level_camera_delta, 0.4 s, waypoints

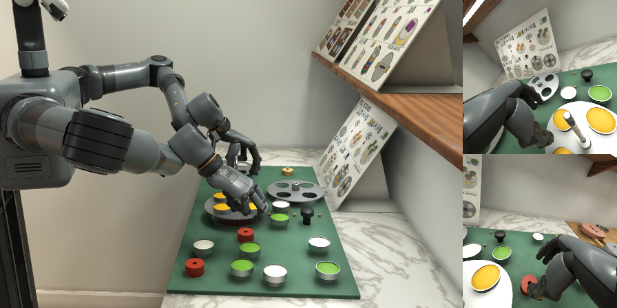R 35 461 987, 18 94 29, 85 0 -53, 51, tips 17 13 124, 27 80 125, 6 81 125, -13 40 66. L 34 438 1195, 5 99 -11, -85 -1 -53, 56, tips 17 -10 124, 27 -83 125, 6 -83 125, -13 -40 66. Base. Camera 561, 0 31 95, 100 0 0

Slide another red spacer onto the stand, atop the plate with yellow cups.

R499528510500499500501t501500500i500501500m500499500r500500500 L580508541488532494501t500500500i500500500m500500500r500500500 B500500500
